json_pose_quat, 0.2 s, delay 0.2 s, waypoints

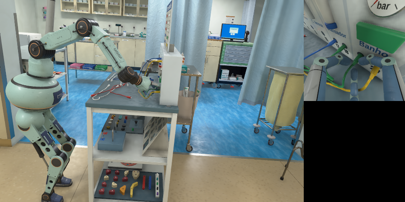R 708 -78 930, 69 56 -46, 33 -81 -49, 23, tips 0 -18 133, 17 10 133, -18 10 133. Base. Camera 667 -1475 1336, 2 94 -33, 100 1 7
{"arm": {"position": [0.708, -0.078, 0.930], "rotation": [0.309, -0.853, -0.041, -0.418], "gripper": 0.023, "thumb": [0.000, -0.018, 0.133], "index": [0.017, 0.010, 0.133], "middle": [-0.018, 0.010, 0.133]}, "base": [0.000, 0.000, 0.000]}

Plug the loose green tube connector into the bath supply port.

{"arm": {"position": [0.688, -0.087, 0.938], "rotation": [0.309, -0.854, -0.042, -0.417], "gripper": 0.022, "thumb": [0.000, -0.019, 0.132], "index": [0.016, 0.009, 0.133], "middle": [-0.017, 0.010, 0.134]}, "base": [0.000, -0.001, 0.000]}
